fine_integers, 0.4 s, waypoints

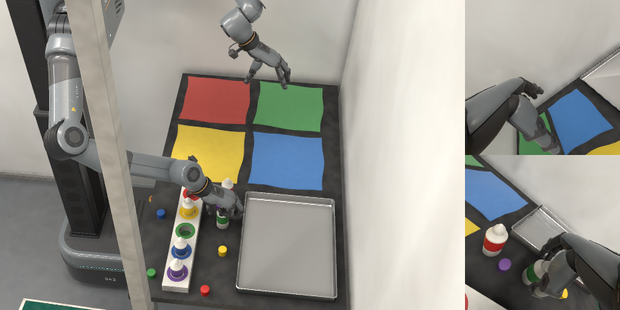R 501 -382 67, 1 0 -100, 100 0 1, 58, tips 17 9 124, 27 83 124, 6 84 124, -13 40 67. L 602 -75 345, 0 0 -100, -100 0 0, 96, tips 17 13 122, 29 -106 123, 6 -107 125, -18 -107 121. Base. Camera 587 -1446 1492, -4 68 -74, 100 9 2
50113,-38169,6678,22225,22180,108,5800,1695,920,12367,2690,8348,12448,560,8392,12423,-1310,4024,6674,60168,-7538,34473,-22214,22212,1,9600,1684,1261,12197,2906,-10595,12350,560,-10687,12460,-1799,-10704,12098,0,0,0

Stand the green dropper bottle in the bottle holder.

50152,-38203,5861,22209,22165,121,5788,1719,904,12361,2678,8320,12448,560,8373,12425,-1316,4023,6684,60193,-7541,34452,-22218,22216,1,9600,1684,1261,12197,2906,-10595,12350,560,-10687,12460,-1799,-10704,12098,0,-1,1
